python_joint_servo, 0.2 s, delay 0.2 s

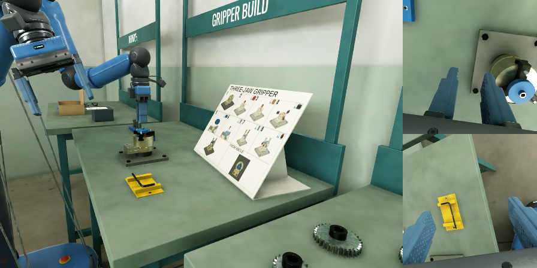R joints 26 -6 140 0 -110 -136, 392 -367 239, 38 -18 -91, -88 -36 -30, 94. L joints -24 15 97 0 -112 -133, 484 39 130, 0 0 -100, 39 -92 1, 31. Torso joints 805. Base. Camera 640 -897 305, 8 97 -24, 100 -7 3
right.servo_j([0.456, -0.098, 2.449, 0.005, -1.918, -2.365])
right.gripper.move(0.094)
left.servo_j([-0.413, 0.266, 1.688, 0.001, -1.948, -2.329])
left.gripper.move(0.031)
torso.move(0.805)
base.move(0.000, 0.000, 0.000)

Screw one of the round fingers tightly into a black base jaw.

right.servo_j([0.455, -0.098, 2.450, 0.004, -1.918, -2.365])
left.servo_j([-0.232, 0.143, 1.811, -0.001, -1.956, -1.748])
